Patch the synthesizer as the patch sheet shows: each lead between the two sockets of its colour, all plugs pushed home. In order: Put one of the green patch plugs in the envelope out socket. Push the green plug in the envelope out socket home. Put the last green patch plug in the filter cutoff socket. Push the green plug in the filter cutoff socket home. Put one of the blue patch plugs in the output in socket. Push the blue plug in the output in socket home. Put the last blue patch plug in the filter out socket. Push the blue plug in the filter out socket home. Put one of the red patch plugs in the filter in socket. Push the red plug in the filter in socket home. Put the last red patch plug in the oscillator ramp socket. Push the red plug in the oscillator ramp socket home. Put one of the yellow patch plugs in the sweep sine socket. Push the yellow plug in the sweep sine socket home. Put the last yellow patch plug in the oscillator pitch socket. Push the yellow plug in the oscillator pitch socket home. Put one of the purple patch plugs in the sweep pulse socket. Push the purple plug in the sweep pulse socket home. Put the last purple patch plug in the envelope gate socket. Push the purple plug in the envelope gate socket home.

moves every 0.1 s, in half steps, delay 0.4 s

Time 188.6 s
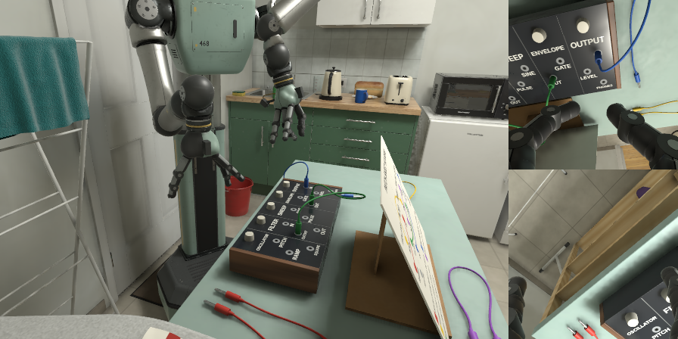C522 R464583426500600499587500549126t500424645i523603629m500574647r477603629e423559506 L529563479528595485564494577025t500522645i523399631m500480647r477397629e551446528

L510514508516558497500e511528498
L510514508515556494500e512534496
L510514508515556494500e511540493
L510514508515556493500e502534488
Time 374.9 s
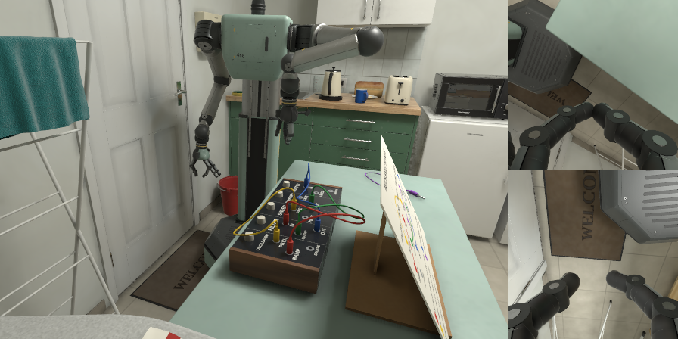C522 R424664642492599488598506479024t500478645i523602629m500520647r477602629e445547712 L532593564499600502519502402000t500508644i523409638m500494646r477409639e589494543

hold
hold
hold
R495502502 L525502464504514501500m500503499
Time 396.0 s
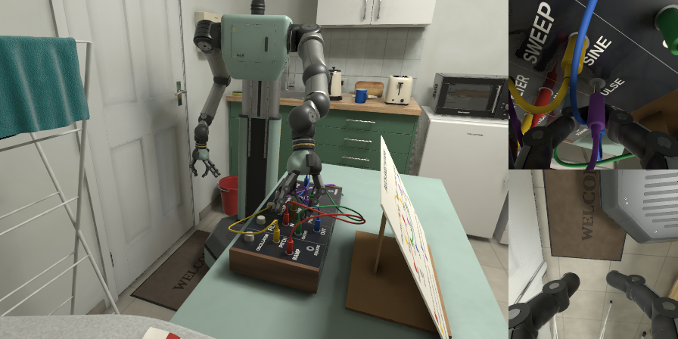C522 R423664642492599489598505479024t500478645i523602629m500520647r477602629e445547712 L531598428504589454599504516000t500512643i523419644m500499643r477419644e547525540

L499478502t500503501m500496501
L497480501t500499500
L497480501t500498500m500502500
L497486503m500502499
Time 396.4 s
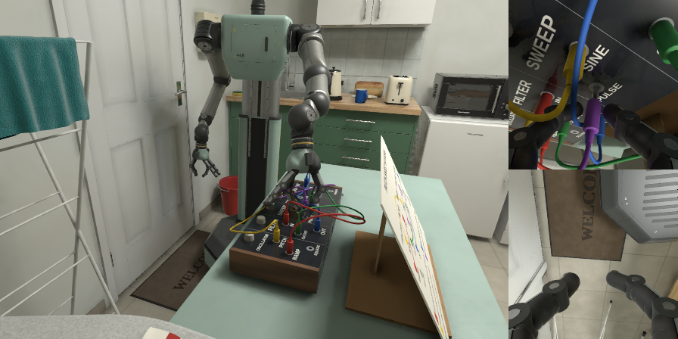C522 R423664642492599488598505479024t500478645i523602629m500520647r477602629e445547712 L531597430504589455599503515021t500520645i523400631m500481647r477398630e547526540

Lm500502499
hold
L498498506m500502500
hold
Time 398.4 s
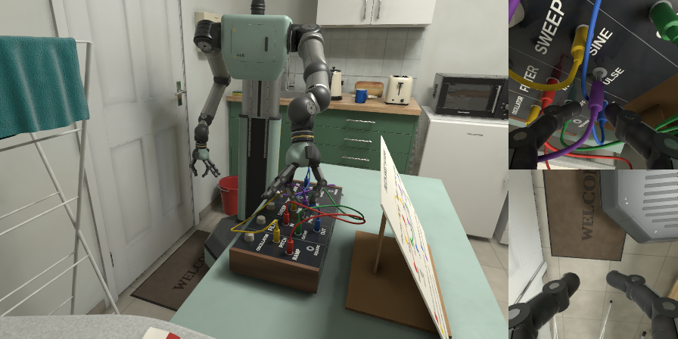C522 R423664642492599488598505479024t500478645i523602629m500520647r477602629e445547712 L531593429504589455599503516021t500520645i523398629m500481647r477397629e547524539

Lm500500499
hold
L499500510
L497500514
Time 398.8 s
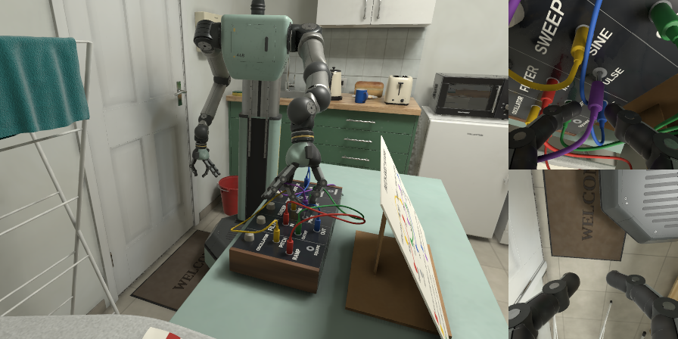C522 R423664642492599488598505479024t500478645i523602629m500520647r477602629e445547712 L531593429504589455599503516021t500520645i523398629m500481647r477397629e547524539

hold
hold
Lm500499501
hold
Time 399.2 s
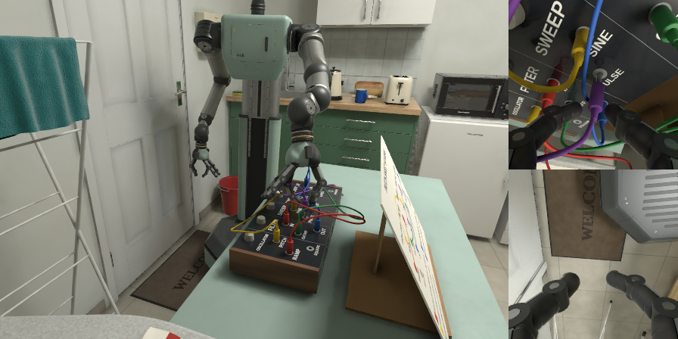C522 R423664642492599488598505479024t500478645i523602629m500520647r477602629e445547712 L531593429504589455599503515021t500520645i523398629m500482646r477397629e548524540

hold
L498500506t500497500m500501500
L498502506t500494500m500505500
Lm500505500
Lt500494500m500505500
Lt500494500m500506500
Lt500498499m500501499
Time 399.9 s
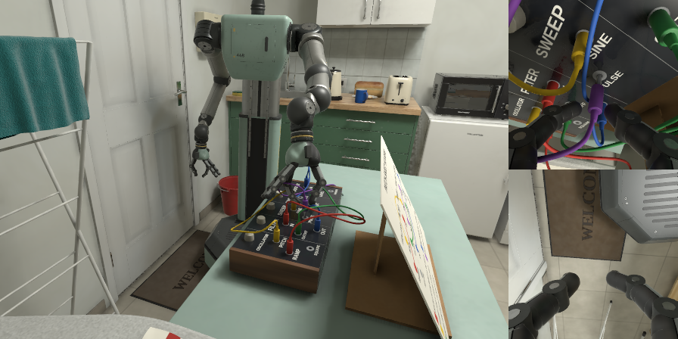C522 R423664642492599488598505479024t500478645i523602629m500520647r477602629e445547712 L530593430504589455599503516021t500520645i523398629m500481647r477397629e548525540

Lt500486494i500503502m500519491r500502501
Lt500475487i500505504m500536479r500504504
Lt500467480i500506505m500545468r500506505
Li500506505r500506505
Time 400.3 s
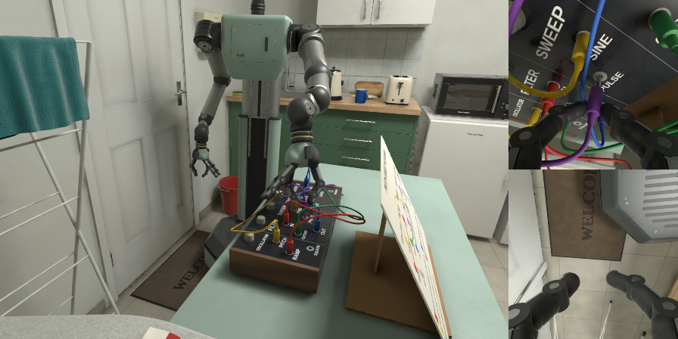C522 R423664642492599488598505479024t500478645i523602629m500520647r477602629e445547712 L530594430504589455599503516011t500515646i523398629m500486647r477397629e548525540

Li500506505r500506505
Lt500469481i500507505r500506505
Li500507504r500507505
L501498504i500507504
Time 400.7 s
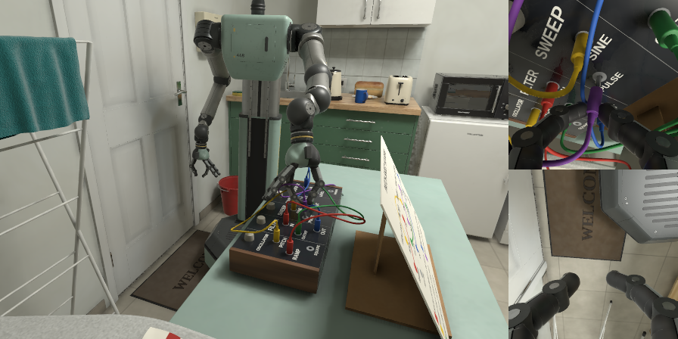C522 R423664642492599488598505479024t500478645i523602629m500520647r477602629e445547712 L530594430504589455599503516007t500513645i523402632m500488646r477401632e548525540

L503498503i500507504
L503502503i500506504r500503502
L502508505i500506503r500503502
L502510507i500506503
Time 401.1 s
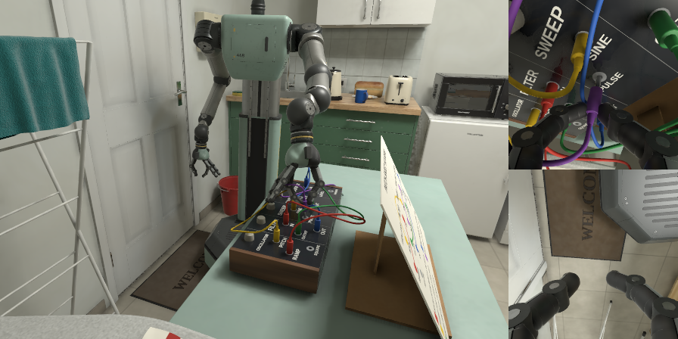C522 R423664642492599488598505479024t500478645i523602629m500520647r477602629e445547712 L530594430504589455599503516007t500512645i523409638m500488646r477408638e548525540

L501514509i500506503
L502520507
L502524507
L501526509
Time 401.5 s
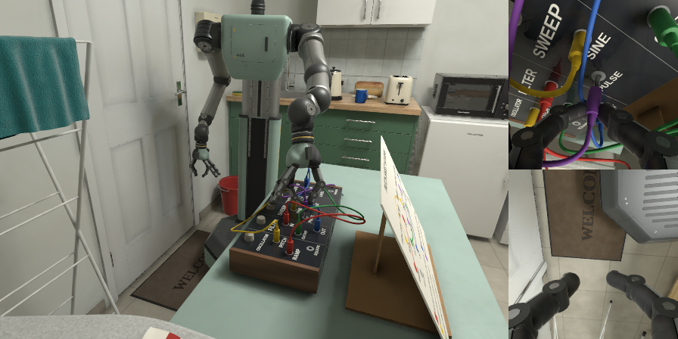C522 R423664642492599488598505479024t500478645i523602629m500520647r477602629e445547712 L531594429504589455599503516007t500512645i523417642m500488646r477412641e548525540

L501530511
L501534511
L501538511
L502542511
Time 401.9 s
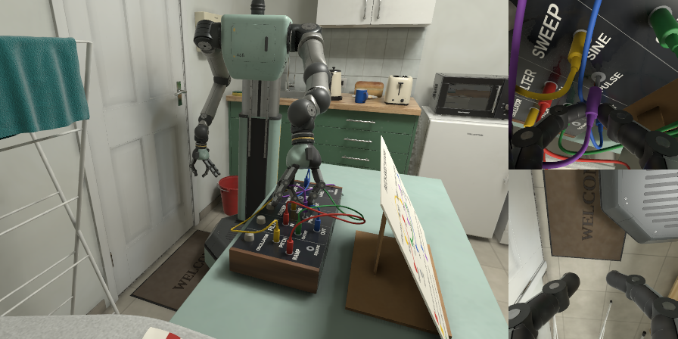C522 R423664642492599488598505479024t500478645i523602629m500520647r477602629e445547712 L531595429504589454599504516006t500512644i523422645m500488646r477414642e547525540

L502546511
L502550513
L500550513
L497532509
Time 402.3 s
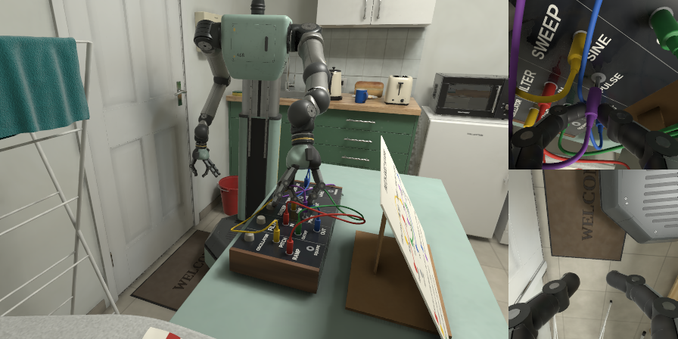C522 R423664642492599488598505479024t500478645i523602629m500520647r477602629e445547711 L531595429504588453599504516006t500511644i523422645m500488646r477414642e547525540

hold
hold
hold
hold
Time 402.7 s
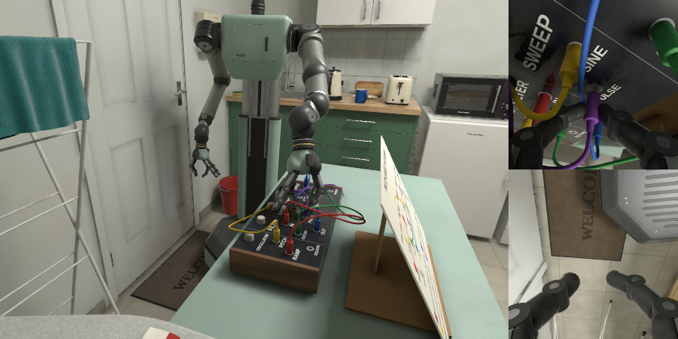C522 R423664642492599488598505479024t500478645i523602629m500520647r477602629e445547712 L532600430504589454599504516006t500512644i523422645m500488646r477414642e546525540

L496508511t500471483m500543470
L496504511t500479488i500494497m500533480r500496497
L496504511t500496497i500486492m500511494r500492494
Lt500508500i500478486m500494500r500486489
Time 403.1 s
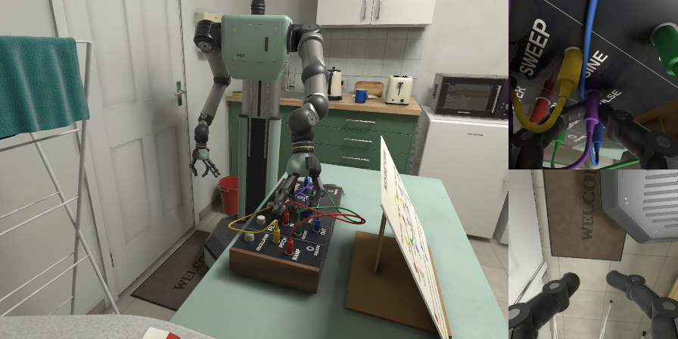C522 R423664642492599488598505479024t500478645i523602629m500520647r477602629e445547712 L532601430504589454599504516006t500512644i523422645m500488646r477414642e546525540

L496504511t500510501i500480486m500491501r500486489
Lt500509501i500486489m500489501
Lt500507501i500494495m500491501
Lt500502500m500493500
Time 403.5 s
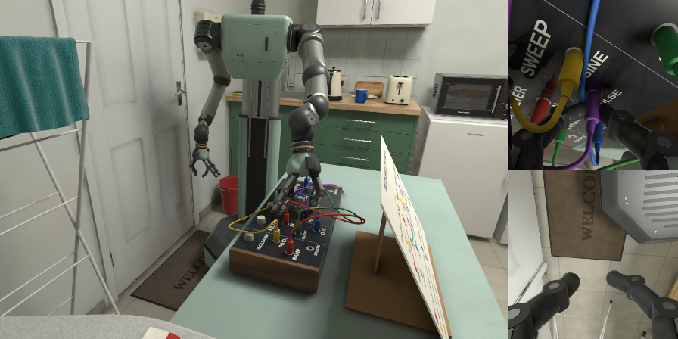C522 R423664642492599488598505479024t500478645i523602629m500520647r477602629e445547712 L531601430504589455599503516008t500513644i523417643m500488646r477411640e546526540

hold
Lt500499500
L500496506i500501501m500499501
L498484512m500500501
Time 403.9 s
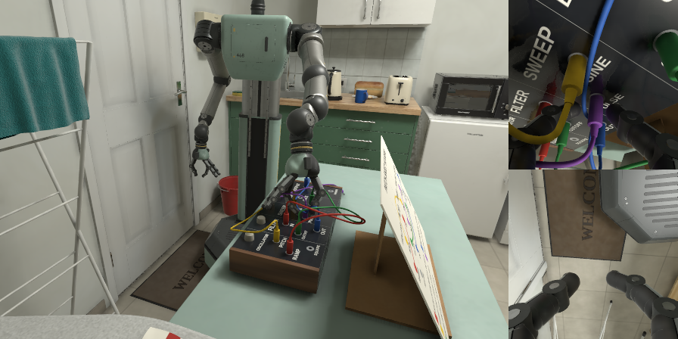C522 R423664642492599488598505479024t500478645i523602629m500520647r477602629e445547712 L531601430504589455599503516026t500522645i523397629m500479646r477398629e546526540

L495468520m500501501
L494452530m500501500
L491440537m500501500
L491426539m500501500
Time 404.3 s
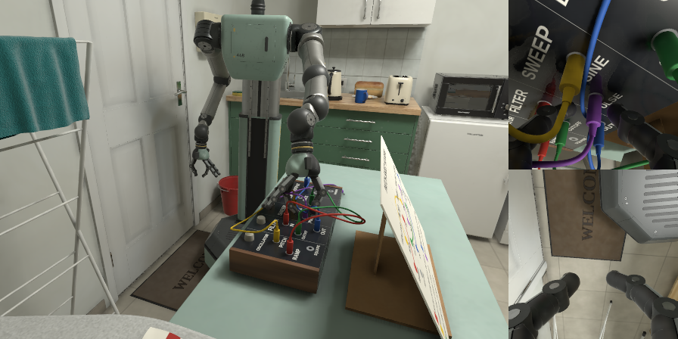C522 R423664642492599488598505479024t500478645i523602629m500520647r477602629e445547712 L531601430504589455599503516029t500523645i523397629m500476647r477398629e547526540

L492414535
L495410526m500501500
L495408520
L495406515
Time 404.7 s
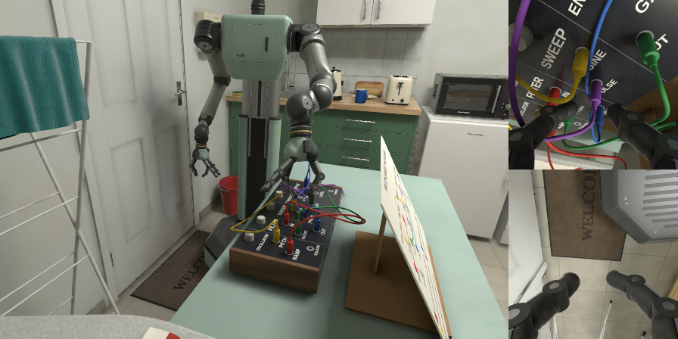C522 R423664642492599488598505479024t500478645i523602629m500520647r477602629e445547712 L530589436504589454599503516027t500522645i523398629m500478647r477397629e554533544

L495412513
L494446511
hold
L497500503
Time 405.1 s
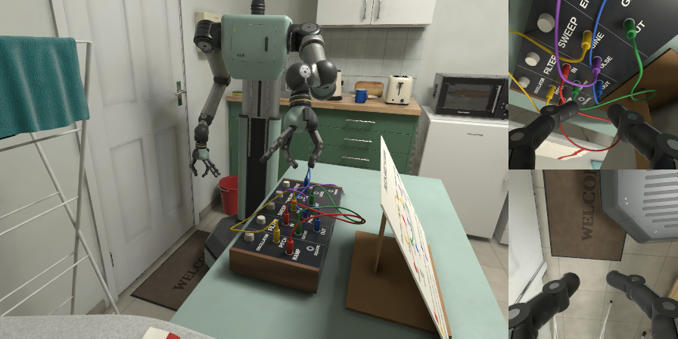C522 R423664642492599488598505479024t500478645i523602629m500520647r477602629e445547712 L530569441504589454599504515026t500522645i523398629m500479647r477397629e554533544

hold
L499500504
hold
L509500511491510495500
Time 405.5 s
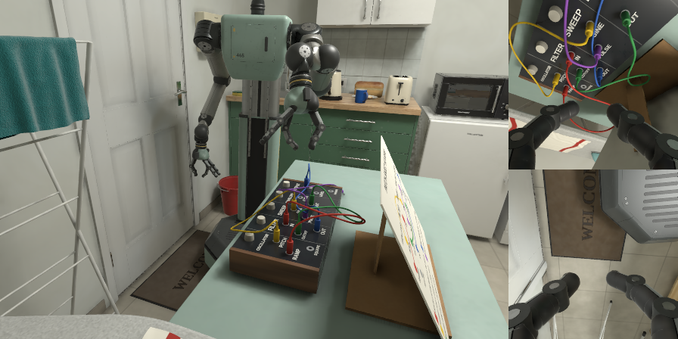C522 R423664642492599488598505479024t500478645i523602629m500520647r477602629e445547712 L529560443504589455599503516026t500522645i523398629m500479647r477397629e549530542

L527500526480526485500e565556533
L544502538473538480500e587576554
L550502545471542481500e611572566
L542504542479536486500
L529508538494526494500
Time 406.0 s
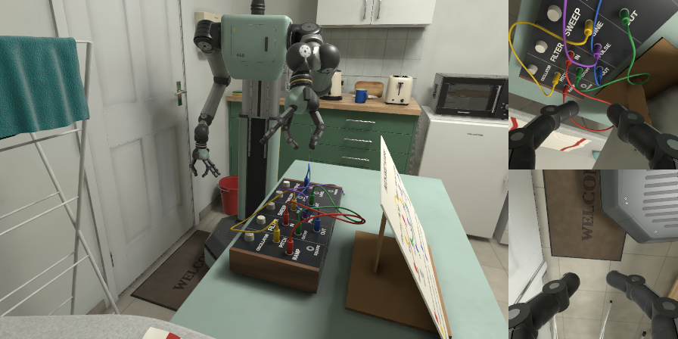C522 R423664642492599488598505479024t500478645i523602629m500520647r477602629e445547712 L530560443504588452599502513026t500522645i523398629m500479647r477397629e551532543

L521512531505516498500e548500515
L517514529508512496500e555486506
L518508527507512498500e600460505
L529514538511514498500e645426508
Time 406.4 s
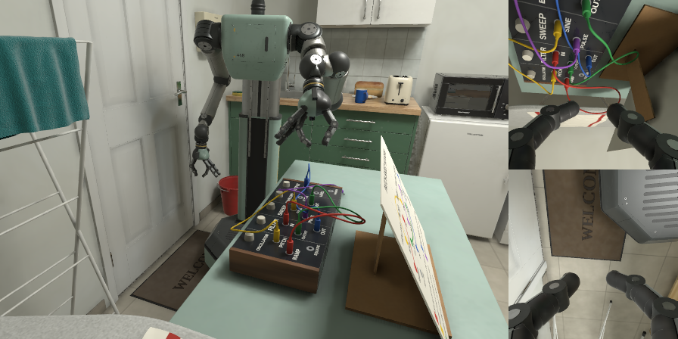C522 R423664642492599488598505479024t500478645i523602629m500520647r477602629e445547712 L540560451499577436598489486026t500522645i523398629m500479647r477397629e566546555

L549528559523520495500e659398517
L560540578532524492500e641394526
L560542582537526492500e613400529
L557546581540526488500e583410524
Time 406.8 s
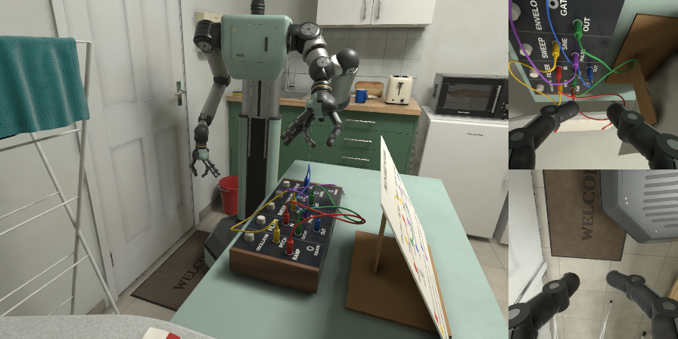C522 R422664642492599488598505479024t500478645i523602629m500520647r477602629e445547712 L544562457494578438596487474026t500522645i523398629m500479647r477397629e576544555

L547544567541526487500e550414509
L537546553541526485500e520418490
L528544541538524483500e496428475
L525544536536524481500e478436467
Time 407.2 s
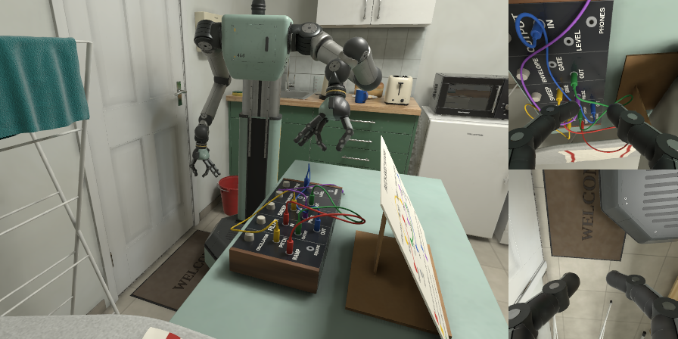C522 R423664642492599488598505479024t500478645i523602629m500520647r477602629e445547712 L556570471490589455589488456026t500522645i523398629m500479647r477397629e601523558

L524544536535524478500e463446462
L523544538534524476500e451458460
L520538533529522478500e451474464
L511520518515512486500e474490483
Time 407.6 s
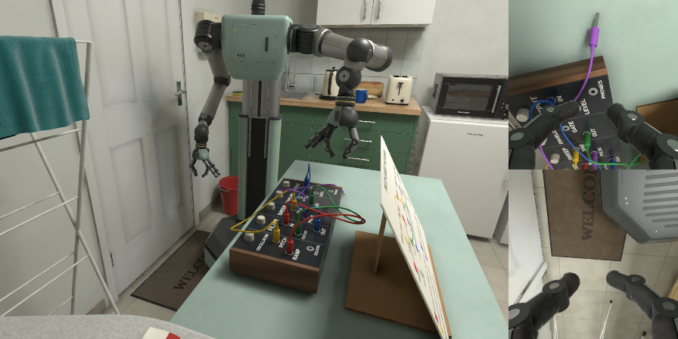C522 R423664642492599488598505479024t500478645i523602629m500520647r477602629e445547712 L565580484495599484578494437026t500522645i523398629m500479647r477397629e604506554

hold
hold
hold
hold
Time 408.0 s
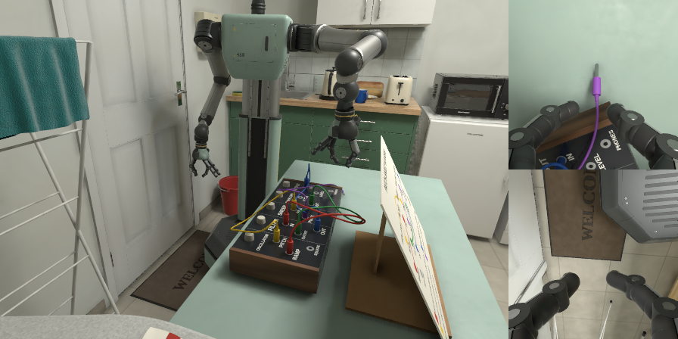C522 R423664642492599488598505479024t500478645i523602629m500520647r477602629e445547711 L571590491510599508565500424026t500522645i523398629m500479647r477397629e593495545

hold
hold
L495502502
hold
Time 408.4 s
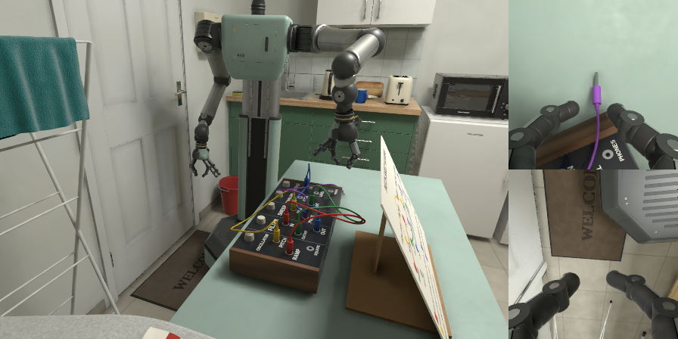C522 R423664642492599488598505479024t500478645i523602629m500520647r477602629e445547712 L572590492512599510563500423026t500522645i523398629m500479647r477397629e592495544

L496500505
hold
L497502503
L493530495506494494500e468514483
L488566485513486486500e405524456
